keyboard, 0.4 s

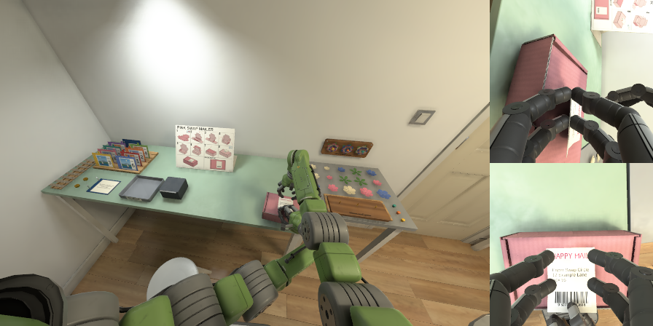R 224 683 537, 1 100 7, 96 0 -27, 36, tips 19 -26 147, 18 26 147, -18 26 147, -18 -26 147. L 189 708 456, -33 45 83, 4 -87 49, 0, tips 18 6 146, 18 -7 146, -18 -8 147, -18 5 147. Base. Camera 808, 0 66 75, 100 0 0

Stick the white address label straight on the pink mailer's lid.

R> a1 r1 x1 L> a2 r1 ring 0 1 0
